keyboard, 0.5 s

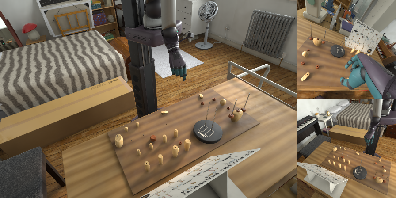R 138 509 776, 14 99 2, 13 0 -99, 20, tips 15 22 124, 16 71 125, 6 43 74, -10 40 66, -21 39 60. Base. Camera 721, -5 64 76, 100 8 0

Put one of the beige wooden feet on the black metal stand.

> d37 f33 w24 e21 l2 middle 1 0 0 ring 0 0 1
